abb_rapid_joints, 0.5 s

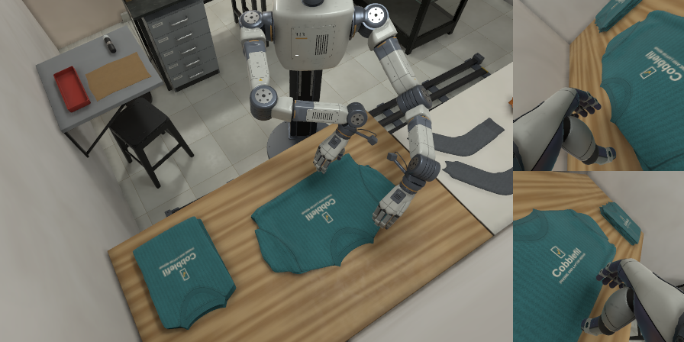R joints 82 -4 -94 81 -125 112 -48, 527 64 132, 1 -1 -100, 64 -77 1, 71, tips 15 4 125, 21 90 125, 4 90 126, -12 90 121, -27 92 108. L joints 61 26 -37 55 66 -71 -41, 729 235 132, 6 3 -100, -64 77 -2, 70, tips 15 -4 124, 21 -89 126, 4 -90 126, -13 -90 121, -27 -89 109. Torso joints 702. Base. Camera 1220 -102 1322, -49 -9 -87, -2 100 -9
T_ROB_R: MoveAbsJ [82.1,-3.9,-94.1,81.4,-124.5,111.8,-48.3], vmax, fine, tool0;
T_ROB_R: g_MoveTo 70.7;
T_ROB_R: Set_thumb [15.1,4.0,124.6];
T_ROB_R: Set_index [21.0,89.5,125.4];
T_ROB_R: Set_middle [4.0,89.9,125.6];
T_ROB_R: Set_ring [-12.3,90.1,121.4];
T_ROB_R: Set_little [-27.3,92.0,108.2];
T_ROB_L: MoveAbsJ [61.3,26.1,-36.6,55.1,66.4,-71.4,-41.1], vmax, fine, tool0;
T_ROB_L: g_MoveTo 70.2;
T_ROB_L: Set_thumb [15.0,-4.3,124.5];
T_ROB_L: Set_index [21.4,-89.1,125.5];
T_ROB_L: Set_middle [3.8,-89.7,125.8];
T_ROB_L: Set_ring [-12.6,-90.1,121.2];
T_ROB_L: Set_little [-27.4,-89.2,109.1];
Set_torso [701.5];
Set_base [0.0,0.0,0.0];

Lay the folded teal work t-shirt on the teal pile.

T_ROB_R: MoveAbsJ [82.1,-3.8,-94.1,81.3,-124.5,111.7,-48.4], vmax, fine, tool0;
T_ROB_R: g_MoveTo 71.0;
T_ROB_R: Set_thumb [15.2,3.7,124.6];
T_ROB_R: Set_index [21.0,89.7,125.4];
T_ROB_R: Set_middle [4.0,90.1,125.6];
T_ROB_R: Set_ring [-12.2,90.2,121.4];
T_ROB_R: Set_little [-28.1,92.4,108.5];
T_ROB_L: MoveAbsJ [61.4,25.9,-36.7,55.0,66.3,-71.2,-41.1], vmax, fine, tool0;
T_ROB_L: g_MoveTo 70.5;
T_ROB_L: Set_thumb [15.1,-4.0,124.5];
T_ROB_L: Set_index [21.4,-89.3,125.5];
T_ROB_L: Set_middle [3.8,-89.9,125.8];
T_ROB_L: Set_ring [-12.5,-90.3,121.2];
T_ROB_L: Set_little [-28.0,-92.0,108.1];
Set_base [-32.9,57.6,-7.4];
